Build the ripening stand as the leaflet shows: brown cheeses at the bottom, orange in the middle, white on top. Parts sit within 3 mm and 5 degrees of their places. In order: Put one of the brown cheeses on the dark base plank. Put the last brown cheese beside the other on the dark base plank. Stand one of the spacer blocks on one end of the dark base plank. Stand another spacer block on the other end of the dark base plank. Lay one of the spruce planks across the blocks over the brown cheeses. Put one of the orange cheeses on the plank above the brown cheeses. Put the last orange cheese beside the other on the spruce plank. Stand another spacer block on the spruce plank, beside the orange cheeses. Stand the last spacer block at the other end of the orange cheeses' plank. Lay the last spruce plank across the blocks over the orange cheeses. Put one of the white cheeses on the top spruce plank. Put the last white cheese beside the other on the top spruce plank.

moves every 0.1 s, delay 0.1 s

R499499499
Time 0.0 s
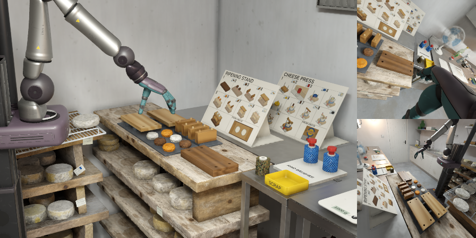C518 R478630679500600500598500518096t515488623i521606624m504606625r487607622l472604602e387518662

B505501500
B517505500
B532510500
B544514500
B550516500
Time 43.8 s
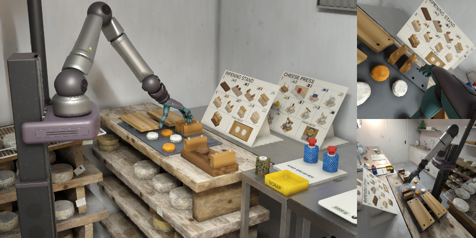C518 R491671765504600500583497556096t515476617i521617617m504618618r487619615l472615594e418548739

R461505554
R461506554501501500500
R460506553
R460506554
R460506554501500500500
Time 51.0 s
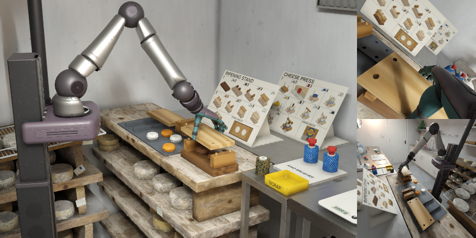C518 R527667712503600502584497555096t511484621i521607622m503605623r486603621l472615594e454546712

hold
hold
R500499499
hold
R500500499499499500500
R500500498498497500500
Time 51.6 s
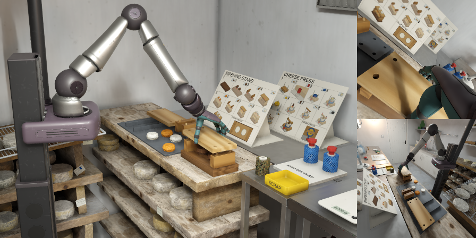C518 R528668710503600502584496555096t511484621i521607622m503605623r486603621l472615594e456548712

R500502498498496499500
R500504498
R499506499499498500500
R499506499
R499505499
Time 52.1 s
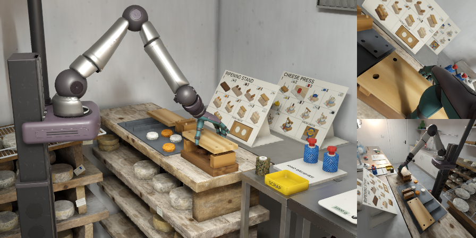C518 R528670710503600500582497558096t511484621i521607622m503605623r486603621l472615594e457549712

R499505499
R499505499
R499505499
R499503499
R499501499
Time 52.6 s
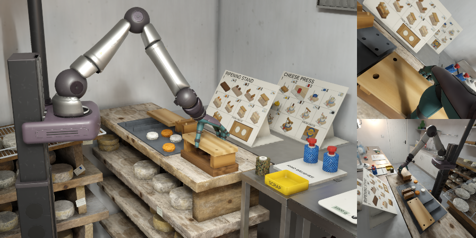C518 R528673710503600499581498558096t511484621i521607622m503605623r486603621l472615594e458551713

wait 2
Rt499516503i500492502m500492501r501492501
R499498499t501500500i500500501m500500501r500500501
R499490499t500498499i500502499m500502500r500502500l500502498
R497481500t499495497i500503498m500503500r500503500l499504496
R489475507t498493496i500508494m500510496r500508497l499506495
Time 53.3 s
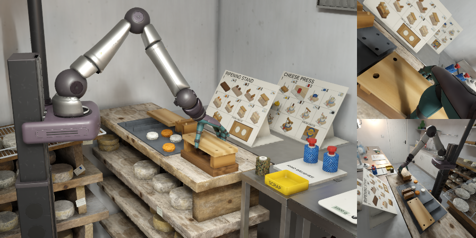C518 R528673710503600500581498558096t512483621i521609621m503607623r487605621l472616593e458551712

R478475515500501500500t502495497i500509495m500510495r501511495l500502498
R466478524500502500500t504499499i500504499m501506497l501497503e465476507
R457482531500502501500t503501500i500498502l501495505e460476510
R452487535500503501500t502501500i500497502l500496503
R450492537500503501500l500498502
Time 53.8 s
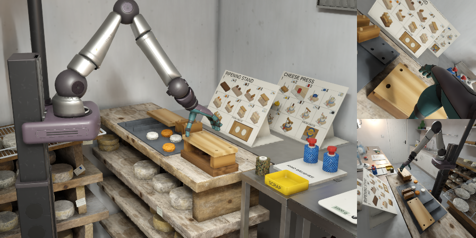C518 R519663717503600500582498557096t514478617i521616618m504617619r487616616l472616594e446541713

R449499537500503501500t501500500m500499500
R449506536500503502500
R451516535500503502500e466507534
R455526532500503502500
R464536526500502501500
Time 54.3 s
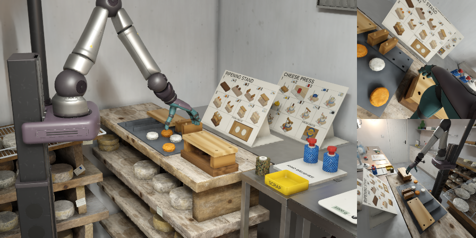C518 R498663733501600500585499553096t515478617i521615618m504616619r487617616l472614596e430537721

R473541519500502500500
R483540510501502500500
R491535505
R496522501
R498511500500500500500
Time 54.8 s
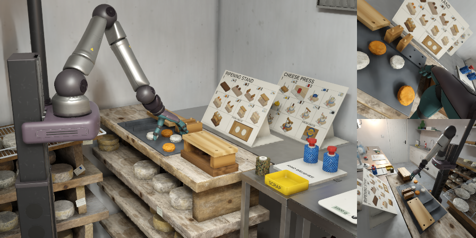C518 R487679741500600500586500550096t515478617i521615618m504616619r487617616l472613596e424551739

hold
hold
hold
hold
R500501499t500510506i500491506m500489506r500487506l500489507
R500503499t500511506i500490506
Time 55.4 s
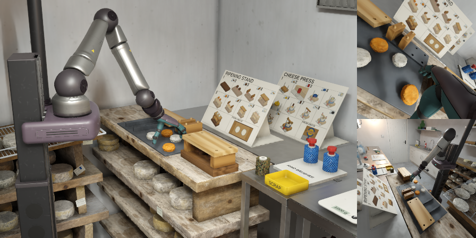C518 R487682741500600500586500550096t515478617i521615618m504616619r487617616l472613596e425554742

R500506499t500511505i500487506m500489505r500488504l500491506
R499507499t500513502i500487502m500489501r500489501l500493504
R499508499t500511501m500488500r500488500l500495503e500511507
R499509499i500489500m500488500r500489500l500495502e500512508
R499510499t500506500i500497500m500498500r500495500l500496502e501512508
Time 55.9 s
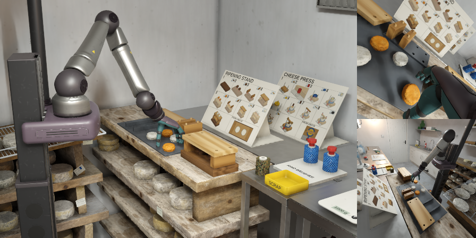C518 R487685741500600500586500550085t515497624i521596626m504597625r488596622l472599605e425557743

R499509499t500511501i500495501m500498500r500496500l500493503e502511506
R499508499t500504500i500496500m500495500r500496500l500492503e502510505
R499506498t500503500i500497500m500495500e501508504
Rt500501499i500498499m500496500e500505503
Rt500507500i500498500
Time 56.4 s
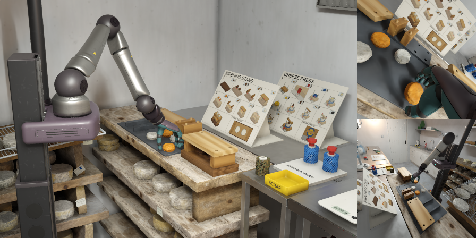C518 R487689741500600500586500550068t515506625i521588626m504588625r488587622l472589609e426561746

Rt501521499i500490500m500494500
Rt500499500i500499500m500499500
hold
Rt500488500i500504500
Rt500496500
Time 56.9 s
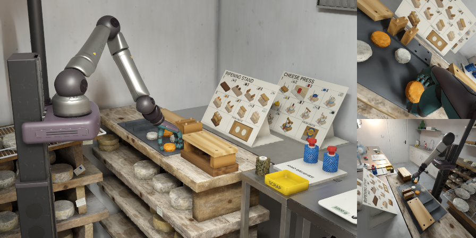C518 R487689741500600500586500550059t515511624i521585626m504585625r488587622l472589609e426562746

hold
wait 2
Rt500511500i500489500m500489500r500489500l501489500
hold
Rt500501500i500501500m499500500r500495500l500496500
Rt500504500i500501500m500501500r500498500l499500500
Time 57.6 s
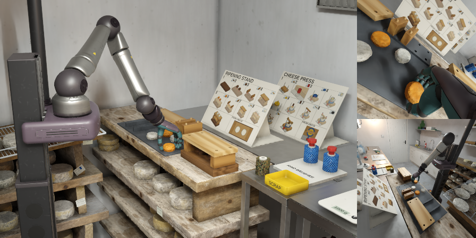C518 R487689741500600500586500550050t515514625i521579626m504578626r488578622l473579609e426562746

Rt500506499i500500499m500500499
Rt500508499i500496499m500497499r500498500l500498500
Rt500507499i500496499m500496499r500497500l500497500
Ri500495500
R499496499m500496500l500498500
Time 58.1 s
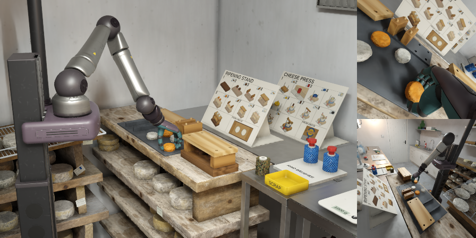C518 R487689741500600500586500550049t515516624i521580625m504580625r488576622l472578610e426562746

R499490499
R499479499
R499468498
R503456496e493456468
R508446491e496447454
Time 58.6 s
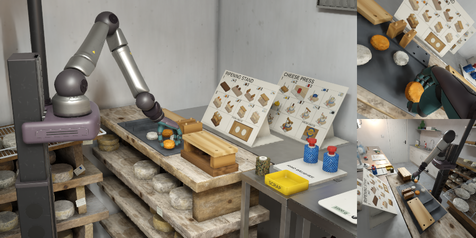C518 R487684741500600500586500550048t515516624i521579625m504579625r488574622l472576610e425556743

R518443482e504446443
R528446473e514451435
R538456464e523463436
R545466458e529476442
R549476454e533488453
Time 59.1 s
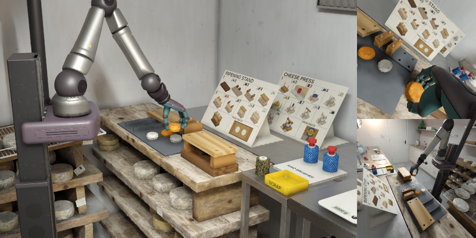C518 R495663734500600500586500550048t515516624i521579625m504579625r488574622l472576610e428535720

R551485452e535498464
R551493452e536507475
R551500451e538515483
R549506452
R547510455
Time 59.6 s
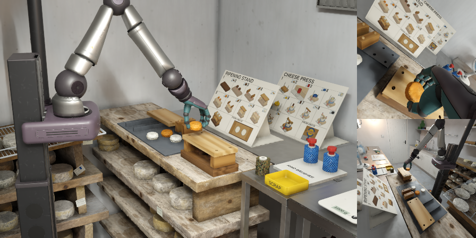C518 R517657715500600500586500550048t515516624i521579625m504579625r488574622l472576610e442534705

R539515462
R529518472
R517516482
hold
R502503496
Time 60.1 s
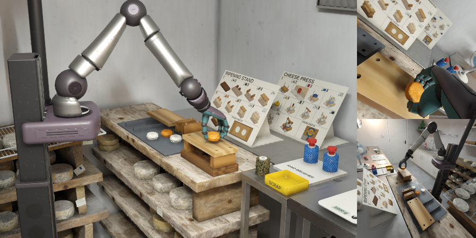C518 R533663701500600500586500550048t515516624i521579625m504579625r488574622l472576610e457544702

R500500499
hold
hold
R499503499
R499506500
R499508500
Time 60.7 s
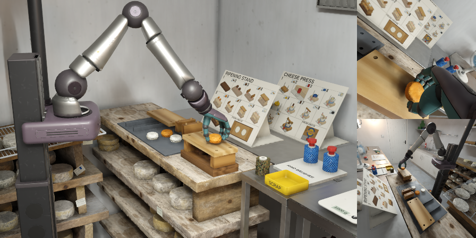C518 R534664700500600500586500550048t515516624i521579625m504579625r488574622l472576610e458545702

R500507500
R499504499
hold
hold
hold
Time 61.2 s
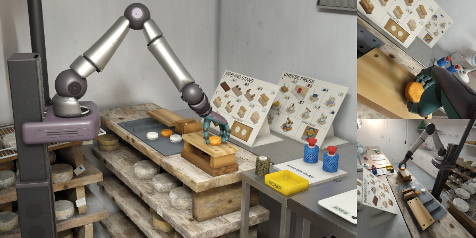C518 R534667700500600500586500550048t515516624i521579625m504579625r488574622l472576610e459546702

hold
Rt501503500i500499500m500498500
Rt500499500i500499500m500499500
Rt500498500i500502500m500502500r500502500l500502500
Rt500496500i500504500m500505500r500505500l500505500
Rt500492500i500508500m500508500r500513500l500512500
Ri500505500m500506500r500511500
Rm500503500
Rt500499500
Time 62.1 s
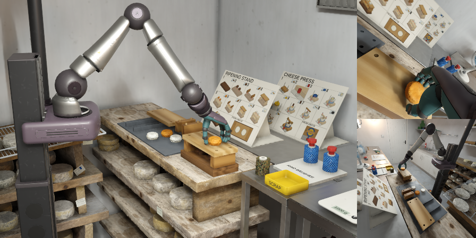C518 R533667700500600500586500550063t515509624i521586626m504586626r488585622l472588610e459546702

R499494499
R499485499
R495478506500501500500
R487477520500504500500
R480482535500509500500
